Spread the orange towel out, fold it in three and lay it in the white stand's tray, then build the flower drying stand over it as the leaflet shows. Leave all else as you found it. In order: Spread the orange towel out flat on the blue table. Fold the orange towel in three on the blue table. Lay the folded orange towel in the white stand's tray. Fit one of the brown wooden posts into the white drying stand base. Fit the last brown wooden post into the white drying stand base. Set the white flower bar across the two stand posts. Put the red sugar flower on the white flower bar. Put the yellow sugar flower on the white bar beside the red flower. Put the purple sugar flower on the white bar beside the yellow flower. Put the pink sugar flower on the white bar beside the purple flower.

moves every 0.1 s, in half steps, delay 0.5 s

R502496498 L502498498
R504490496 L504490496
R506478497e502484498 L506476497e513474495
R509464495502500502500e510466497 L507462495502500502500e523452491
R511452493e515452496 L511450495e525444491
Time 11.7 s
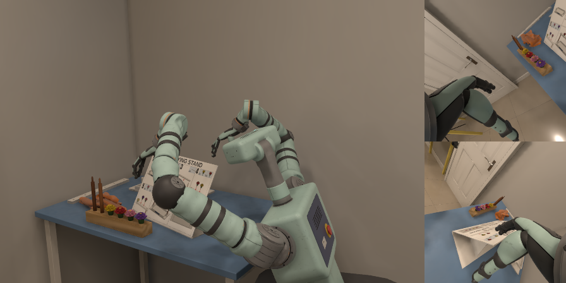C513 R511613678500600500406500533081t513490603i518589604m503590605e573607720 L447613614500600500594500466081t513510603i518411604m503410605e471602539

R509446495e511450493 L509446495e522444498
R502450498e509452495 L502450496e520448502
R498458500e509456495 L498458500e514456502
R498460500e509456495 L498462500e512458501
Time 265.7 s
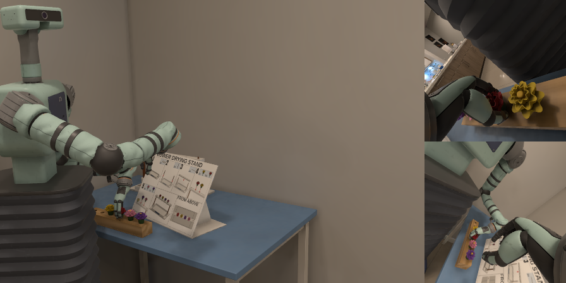C513 R437616645481596519445473579015t513520604i513559605m506536562e425584557 L401677695500600500503500600022t513481604i520447606m506447605e333626713

hold
Lt501495499
hold
L498494500
L498488500
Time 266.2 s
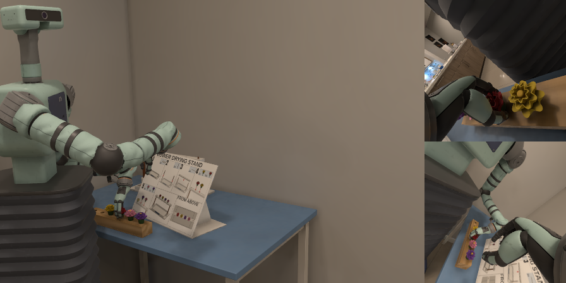C513 R437616645481596519445473579015t513520604i513559605m506536562e425584557 L402677695500600500503500600022t512481604i520448605m506447605e334626713

L498478500i499503499
L498466500
L498458500
L498454500e500494518
L498446502e501492524
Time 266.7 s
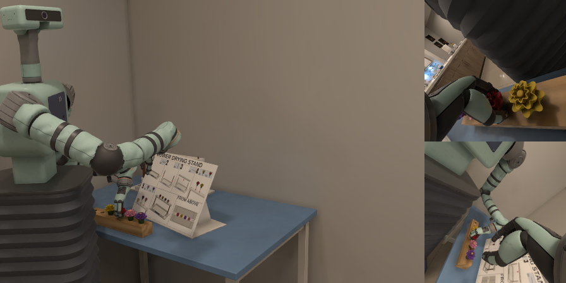C513 R437616645481596519445473579015t513520604i513559605m506536562e425584558 L402677695500600500504500600020t513480604i520447605m506447605e334625714

L499436506500498500500e502488536
L500432522500490500500e499482544
L499438544498482500500e493478545
L499448564498474502500e485476543
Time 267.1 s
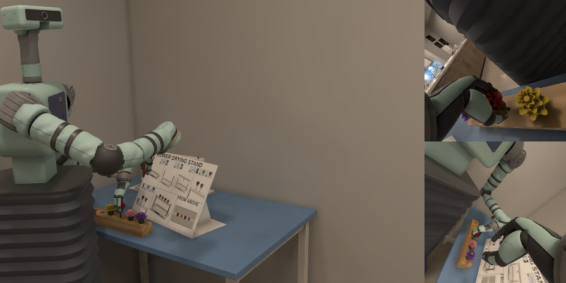C513 R437616645481596519445473579015t513520604i513559605m506536562e425584557 L401669695500600500503500600020t513480604i520448605m506447605e333624718

L501458579500468502500e480476536
L502464587500464500500e478476532
L500466589500464500500e477476528
L500466589502464500500e481478526
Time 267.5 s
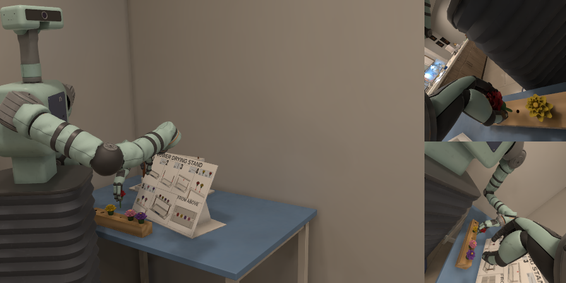C513 R437616645481596519445473579015t513520604i513559605m506536562e425584557 L402656698501600501498499600020t513480604i520448605m506447605e332620727

L500466587502464500500e483478524
L500466587502464500500e487478523
L500464587502464500500e491478523
L498464586502466500500e493478523
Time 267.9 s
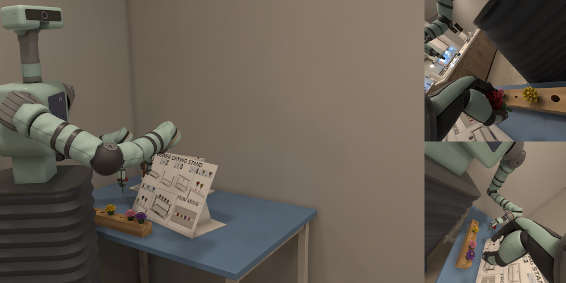C513 R437616646481596519445473579015t513520604i513559605m506536562e425584557 L402647716500600499474501596020t513480604i520448605m506447605e327615734

L499466584502466500500e496480522
L503468585502464500500e502482522
L506472587502464500500e508486521
L512478588502464498500e518490520
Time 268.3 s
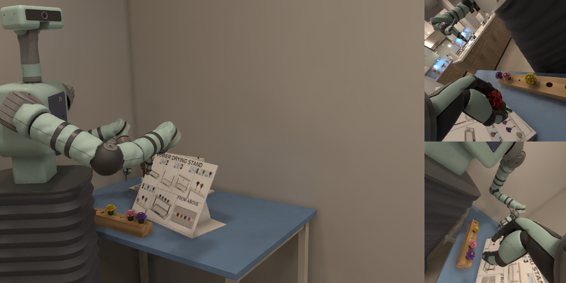C513 R437616646481596519445473579015t513520604i513559605m506536562e425583558 L403640736500600500448500585020t513480604i520448605m506447605e325610740

L518486589502464500500e526492519
L520492589502464500500e534494520
L520492591502464500500e536494518
L522494591502464500500
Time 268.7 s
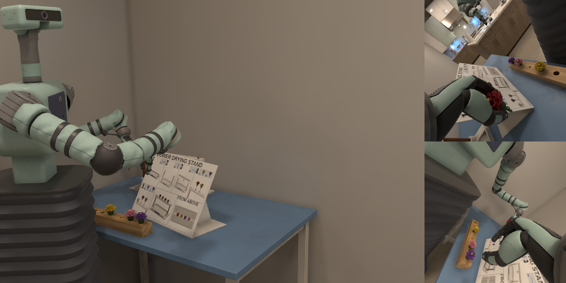C513 R437616646481596519445473579015t513520604i513559605m506536562e425584558 L403633756499600500427500568020t513480604i520448605m506447605e325606745

L522494589502464500500
L522494589502464500500
L522492589504464500500t499497500m499502499
L522492589504464500500e556482520
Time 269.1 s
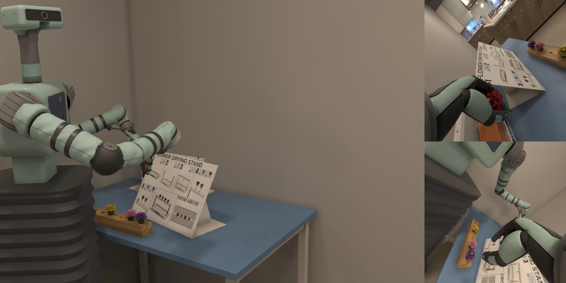C513 R437616646481596519445473579015t513520604i513559605m506536562e425584557 L407631777500600499411500546020t513480604i520448605m506447605e332604750

L522494589502464500500
L522494587502466500500
L521494585504466500500
L518494570504470500500
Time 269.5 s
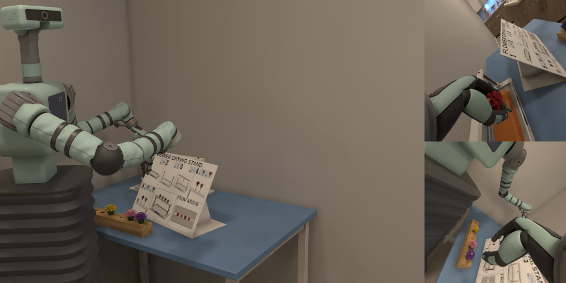C513 R437616646481596519445473579015t513520604i513559605m506536562e425584557 L413630797500600499402500520020t513480604i520448605m506447605e342600755

L511494546504480500500
L505496525504490500500
L501496508
Lt501496499i500502500
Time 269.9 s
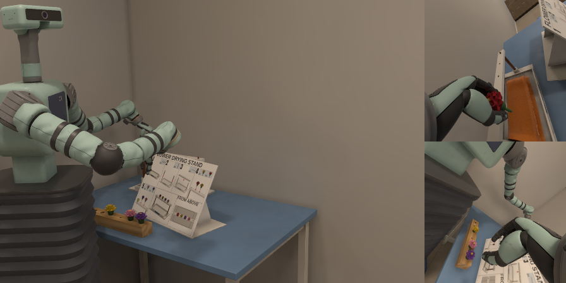C513 R437616646481596519445473579015t513520604i513559605m506536562e425583557 L418629818500600498400500493021t512481604i520448605m505447605e355592761

hold
hold
hold
L498496496500498500500
